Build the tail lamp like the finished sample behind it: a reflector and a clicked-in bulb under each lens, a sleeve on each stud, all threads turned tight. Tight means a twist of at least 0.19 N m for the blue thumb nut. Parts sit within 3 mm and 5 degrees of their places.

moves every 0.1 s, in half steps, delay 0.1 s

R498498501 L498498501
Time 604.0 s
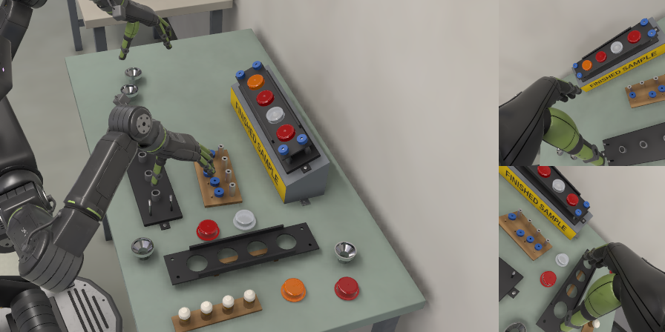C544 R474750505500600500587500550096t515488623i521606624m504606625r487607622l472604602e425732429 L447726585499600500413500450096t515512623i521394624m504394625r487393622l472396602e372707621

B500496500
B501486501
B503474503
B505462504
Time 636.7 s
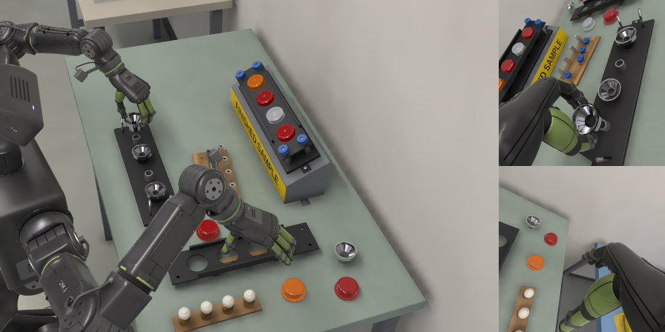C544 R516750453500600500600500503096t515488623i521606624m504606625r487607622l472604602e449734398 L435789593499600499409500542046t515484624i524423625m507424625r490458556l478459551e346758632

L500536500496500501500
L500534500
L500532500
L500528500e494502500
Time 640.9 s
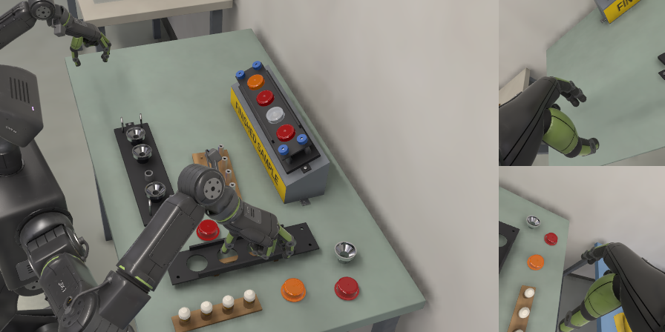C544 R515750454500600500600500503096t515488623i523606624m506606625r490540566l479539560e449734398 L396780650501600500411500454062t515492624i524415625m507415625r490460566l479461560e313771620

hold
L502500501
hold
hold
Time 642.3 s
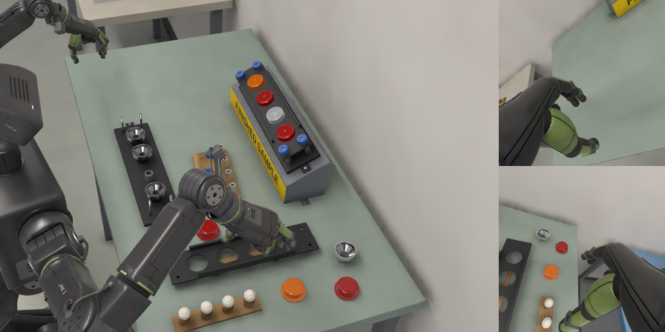C544 R516751461499598521600501497096t515488623i523606624m506606625r490540566l479539560e449736397 L396780651500600500412501452062t515492624i524415625m507415625r490460566l479461560e313771620

R500498544542512507500e498512493
R499494548547512509500e498514493
R498490552553514513500e497516491
R496486551558516517500e499518491
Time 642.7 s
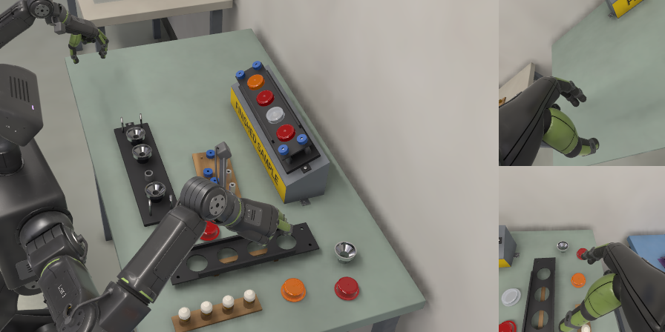C544 R515749474497582557599512489096t515488623i523606624m506606625r490540566l479539560e448739395 L396780651500600500412501452062t515492624i524415625m507415625r490460566l479461560e313771620

R495480553562518522500e499518491
R495476553565518527500e501520492
R497468549570518531500e501522492
R496462545574518537500e501524492
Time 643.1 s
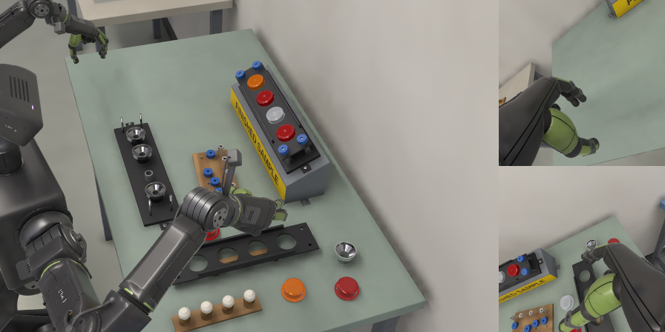C544 R514744485494551586594533487096t515488623i523606624m506606625r490540566l479539560e448742394 L396780651500600500412501452062t515492624i524415625m507415625r490460566l479461560e313771620

R495456541576518544500e501524492
R500452534578518551500e504522495
R503450524581516556500e504524495
R508450515583514563500
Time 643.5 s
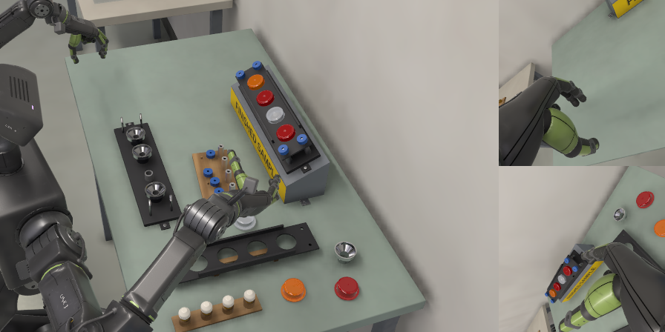C544 R514730494501486599572569509096t515488623i523606624m506606625r490540566l479539560e448748392 L396780651500600500412501452062t515492624i524415625m507415625r490460566l479461560e313771620

R512452508583510567500
R517456499586508572500
R522462490587506577500
R527470481588502579500
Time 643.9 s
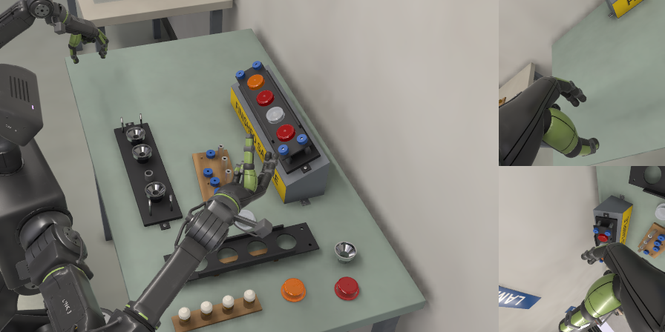C544 R517720494525441577537579549096t515488623i523606624m506606625r490540566l479539560e449752391 L396780651500600500412501452062t515492624i524415625m507415625r490460566l479461560e313771620

R531478476591498582500
R536486472596494586500
R542494469602492592500e523536507
R545504471609488597500e526532511
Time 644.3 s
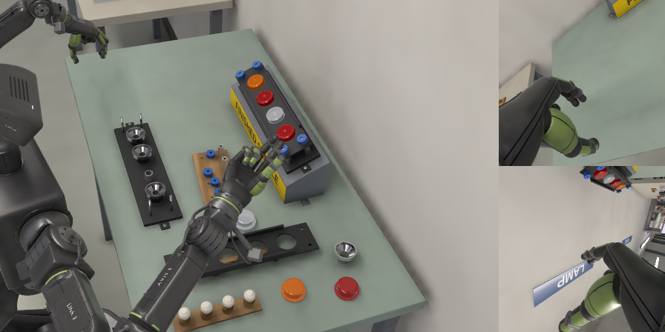C544 R527715485573436524492526596096t515488623i523606624m506606625r490540566l479539560e453760392 L396780651500600500412501452062t515492624i524415625m507415625r490460566l479461560e313771620

R546514475606486594500
R543522485598486587500
R537534497587488583500
R527548509578488582500e539530528
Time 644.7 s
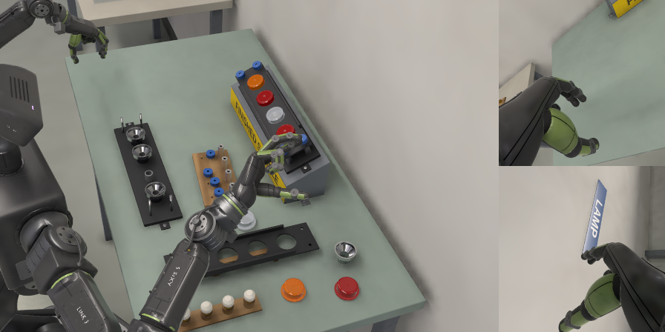C544 R536721481598482503489454588096t515488623i523606624m506606625r490540566l479539560e458765394 L396780651500600500412501452062t515492624i524415625m507415625r490460566l479461560e313771620

R517560520570490584500e536520526 Le497498501
R507566532563492586500e535514528 Le499500502
R497570535552494584500e537510529
R491568527540500578500e531502527
